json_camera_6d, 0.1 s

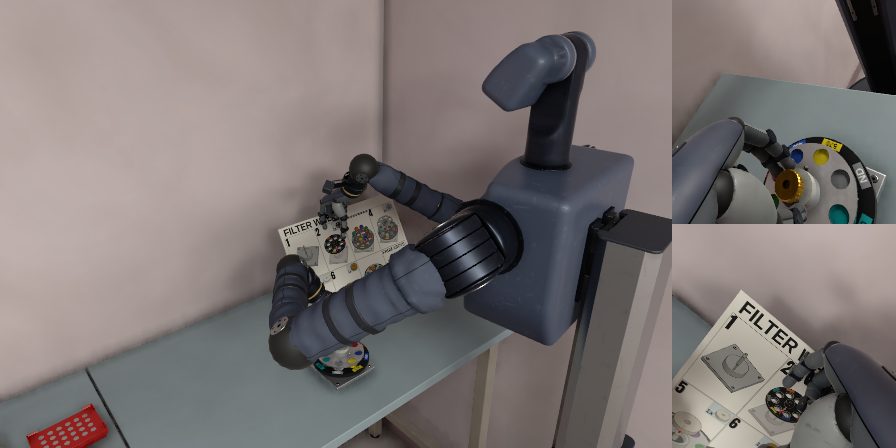R -6 15 1443, 3 91 42, -66 -30 69, 40, tips 15 9 124, 15 84 125, 7 43 74, -10 40 66, -22 39 59. L 9 284 1296, 2 91 42, -100 5 -6, 32, tips 15 -24 124, 24 -70 125, 7 -70 125, -9 -40 63, -21 -39 58. Camera 891, -3 -91 -42
{"right": {"position": [-0.006, 0.015, 1.443], "rotation": [-0.749, 0.299, -0.592, -0.662, -0.296, 0.689], "gripper": 0.040, "thumb": [0.015, 0.009, 0.124], "index": [0.015, 0.084, 0.125], "middle": [0.007, 0.043, 0.074], "ring": [-0.010, 0.040, 0.066], "little": [-0.022, 0.039, 0.059]}, "left": {"position": [0.009, 0.284, 1.296], "rotation": [0.077, 0.414, -0.907, -0.997, 0.053, -0.060], "gripper": 0.032, "thumb": [0.015, -0.024, 0.124], "index": [0.024, -0.070, 0.125], "middle": [0.007, -0.070, 0.125], "ring": [-0.009, -0.040, 0.063], "little": [-0.021, -0.039, 0.058]}}

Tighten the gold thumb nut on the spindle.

{"right": {"position": [-0.006, 0.015, 1.443], "rotation": [-0.749, 0.299, -0.591, -0.662, -0.297, 0.688], "gripper": 0.040, "thumb": [0.015, 0.010, 0.124], "index": [0.015, 0.084, 0.125], "middle": [0.007, 0.044, 0.074], "ring": [-0.010, 0.040, 0.066], "little": [-0.021, 0.039, 0.059]}, "left": {"position": [0.009, 0.285, 1.295], "rotation": [0.536, 0.345, -0.770, -0.844, 0.240, -0.479], "gripper": 0.032, "thumb": [0.015, -0.023, 0.124], "index": [0.024, -0.070, 0.125], "middle": [0.007, -0.070, 0.125], "ring": [-0.009, -0.040, 0.065], "little": [-0.021, -0.039, 0.059]}}
